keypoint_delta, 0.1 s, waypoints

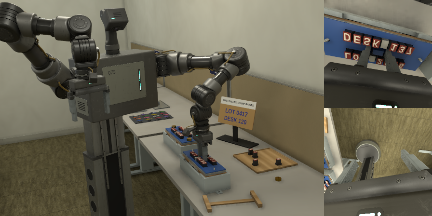R -257 321 1198, 0 100 0, -79 0 -61, 110. L 141 649 1553, 0 100 0, -31 0 95, 36. Base. Camera 750, -2 26 97, 100 6 0

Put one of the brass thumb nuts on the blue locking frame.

R500499500 L500475500500500500500500500 B500500500
